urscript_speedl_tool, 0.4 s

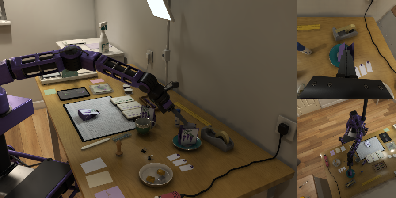R 164 588 1061, 68 74 0, 15 -14 -98, 0. Camera 710, 0 41 91, 100 -1 0

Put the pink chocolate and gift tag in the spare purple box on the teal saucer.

speedl(in_tool([0.000, 0.001, 0.000, 0.00, 0.00, 0.00]), a=5)
rq_move(217)
